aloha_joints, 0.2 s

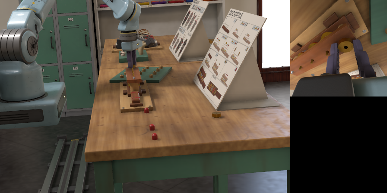R joints -68 49 -71 126 44 63 147, 438 124 88, 0 0 -100, 42 91 0, 24. Torso joints 505. Base. Camera 385 -1626 405, 5 97 -25, 100 -7 -6
[-1.194, 0.850, -1.240, 2.202, 0.774, 1.103, 2.563, 0.34, 0.505, 0.000, 0.000, 0.000]

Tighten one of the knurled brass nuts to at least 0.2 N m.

[-1.194, 0.849, -1.239, 2.202, 0.773, 1.101, 2.559, 0.00, 0.505, 0.000, 0.000, 0.000]
